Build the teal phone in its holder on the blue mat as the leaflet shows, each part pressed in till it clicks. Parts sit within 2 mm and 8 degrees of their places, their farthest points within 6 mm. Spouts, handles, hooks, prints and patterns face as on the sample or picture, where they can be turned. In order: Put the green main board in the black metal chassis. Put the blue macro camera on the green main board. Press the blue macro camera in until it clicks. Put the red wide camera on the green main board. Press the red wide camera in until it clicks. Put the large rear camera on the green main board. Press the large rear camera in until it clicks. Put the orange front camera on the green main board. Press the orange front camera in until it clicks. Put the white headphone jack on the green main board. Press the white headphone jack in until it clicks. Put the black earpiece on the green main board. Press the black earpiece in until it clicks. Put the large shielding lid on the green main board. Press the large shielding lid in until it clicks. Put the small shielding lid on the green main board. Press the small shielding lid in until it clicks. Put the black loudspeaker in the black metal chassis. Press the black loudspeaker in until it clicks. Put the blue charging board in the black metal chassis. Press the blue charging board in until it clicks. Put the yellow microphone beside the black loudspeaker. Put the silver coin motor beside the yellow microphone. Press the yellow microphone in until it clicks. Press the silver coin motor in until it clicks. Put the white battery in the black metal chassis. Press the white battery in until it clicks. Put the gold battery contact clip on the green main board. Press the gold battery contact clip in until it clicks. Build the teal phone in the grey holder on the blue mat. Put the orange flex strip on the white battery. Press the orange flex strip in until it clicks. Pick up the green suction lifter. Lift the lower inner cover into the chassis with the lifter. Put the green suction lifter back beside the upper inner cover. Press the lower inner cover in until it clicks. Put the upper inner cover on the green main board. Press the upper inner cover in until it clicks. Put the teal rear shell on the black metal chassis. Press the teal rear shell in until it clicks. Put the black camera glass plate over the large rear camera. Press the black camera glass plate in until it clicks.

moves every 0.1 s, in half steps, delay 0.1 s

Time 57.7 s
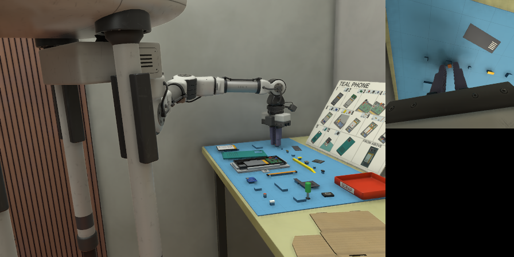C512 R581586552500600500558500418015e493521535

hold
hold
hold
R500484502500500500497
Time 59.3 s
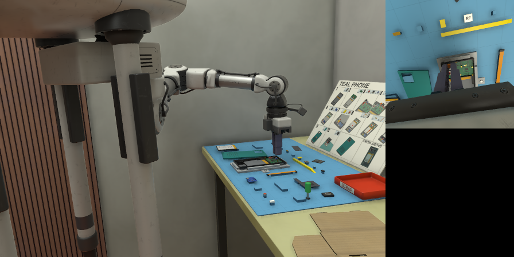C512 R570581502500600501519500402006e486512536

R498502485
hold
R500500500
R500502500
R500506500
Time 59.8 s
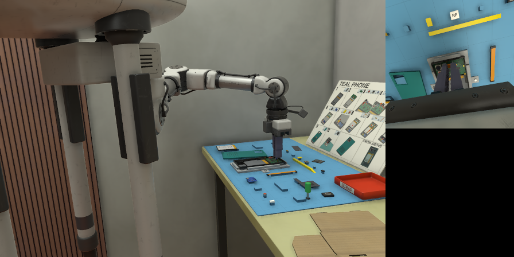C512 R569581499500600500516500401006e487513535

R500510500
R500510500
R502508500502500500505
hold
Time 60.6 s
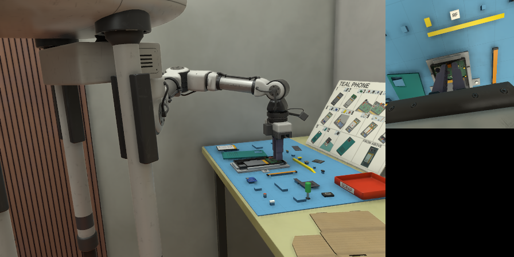C512 R569583499500600500516500401011e488514536

hold
R500498500
R499496498
R498496491
R496498484
R497504487
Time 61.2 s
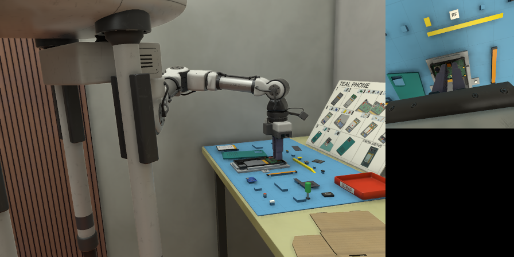C512 R569583499500600500517500401011e488513535

R500508494
hold
hold
hold
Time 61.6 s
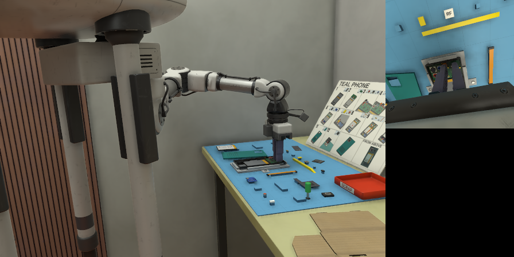C512 R569584497500600501516500401011e488514535

R500516500
R500528500
R500534500
R500534502
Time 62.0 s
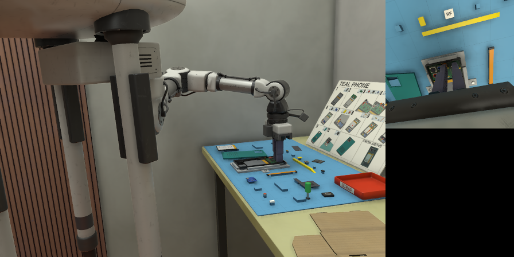C512 R569584497501600501517501401011e488514536

R498520501497500503500e500502500
R498504501
R498502500
R500502500
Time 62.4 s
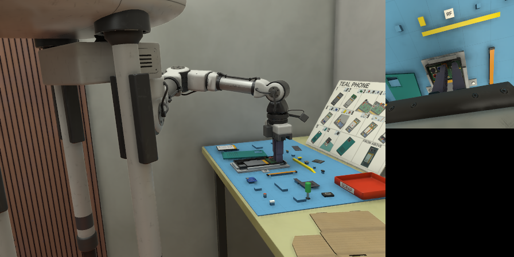C512 R569584497500600501516501401011e488513535

hold
hold
hold
R500492500
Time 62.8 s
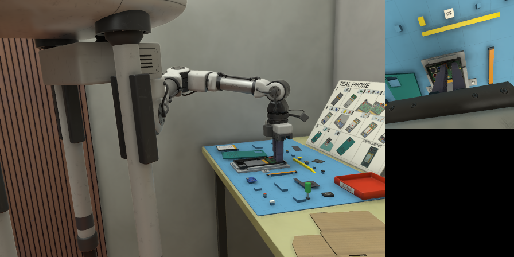C512 R569584497500600500516500401011e488514535

R499484498500502500510
R493480480500514500500
R485484455500528500500
R474486421500548500500e516492494
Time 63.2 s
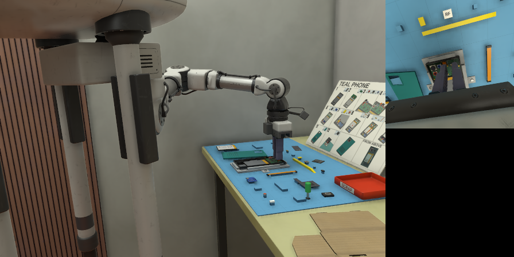C512 R568581496500600500513500401011e488513535

R468488397500564500500e527490490
R463488384500574500500e538494487
R464492382500574502500e549500486
R463496384498574501500e559502478
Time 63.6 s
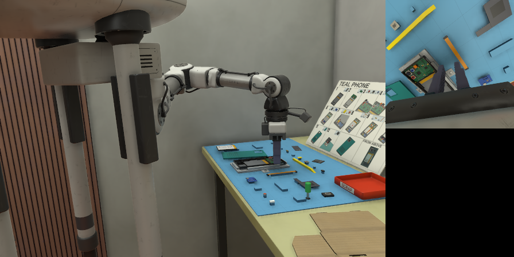C512 R562579477500600501472501404021e493511533

R463500384498574501500e567504473
R461504383500574500500e574506469
R461506383500574500500e585508457
R463508384500574500500e589506450
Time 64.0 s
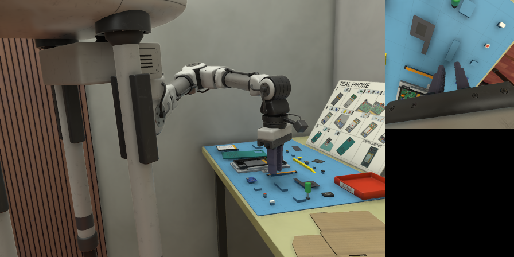C512 R555578453500600500428500431021e506511528

R465508386500572502500e591506441
R470506408500558502500
R479502435498540500500
R490500467498522500500
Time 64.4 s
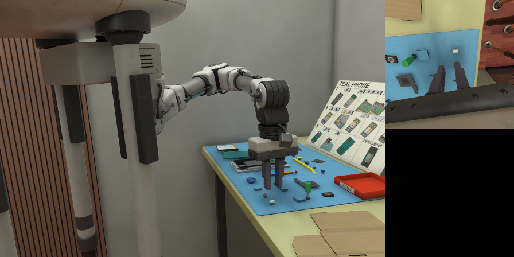C512 R547580429500600501403500476021e526513515

hold
hold
hold
R500512500
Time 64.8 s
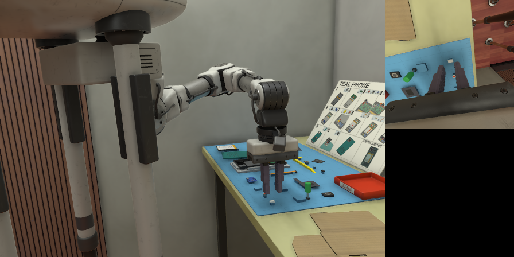C512 R546580426500600500402500483021e528513514

R499522498500500500500
R497526497500502500500
R497522497
R498516500
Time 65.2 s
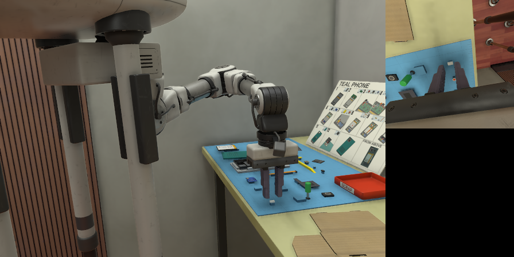C512 R546583426500600500401500483021e528515514

R500508500
R500504500
hold
R500500500500500500488
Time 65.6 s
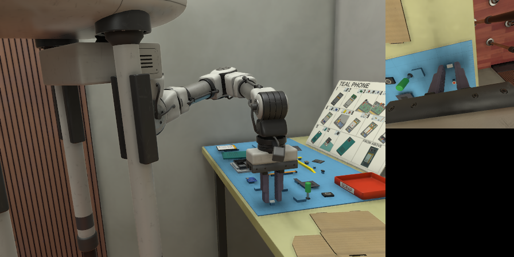C512 R546586426500600500401500483021e529516514

hold
R500500500
hold
hold
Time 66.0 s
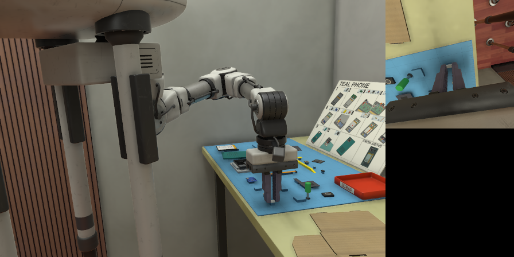C512 R546586426500600500401500483011e529516514

hold
R500500500500500500497
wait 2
R500486500
R501472502
R507470520e480484514
R516480543e461486531
R527486575
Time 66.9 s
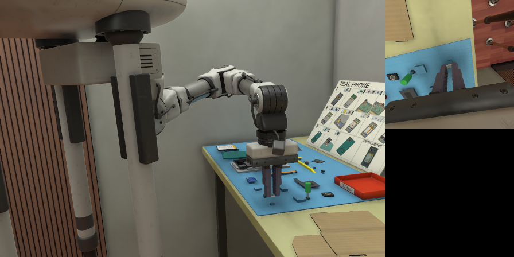C512 R547581428500600500401500483011e525514517

R537488598
R540490611
R541492614e420508548
R541496614e426506539
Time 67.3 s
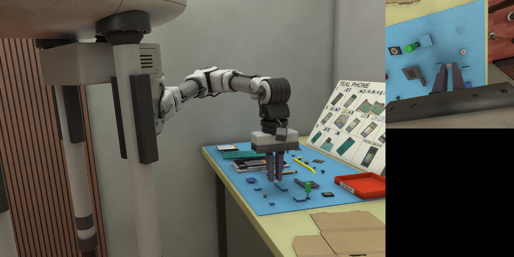C512 R554579448500600500401500483011e508516528

R541498614e434508531
R542504612e442512527
R541506614e450510520
R541510614e459514516
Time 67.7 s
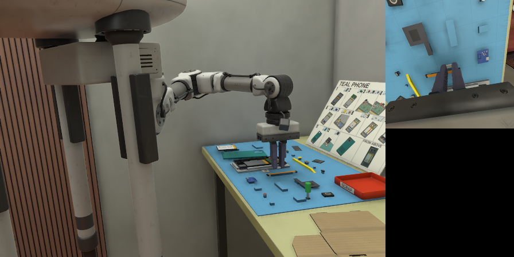C512 R561578468500600499401500483011e499518533

R539512609e466510512
R531512588
R524508562
R513504532
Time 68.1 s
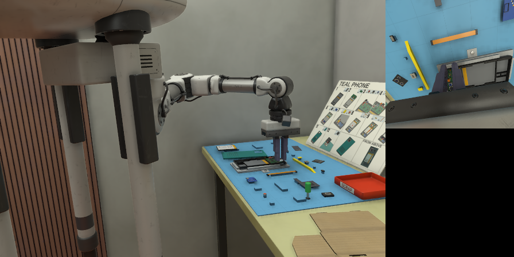C512 R569581491500600499401500483011e491520536

hold
hold
hold
hold
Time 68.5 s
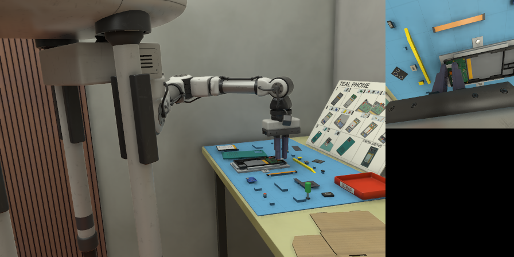C512 R570581494500600500401500483011e491521536

hold
R500500498
hold
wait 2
R500506498
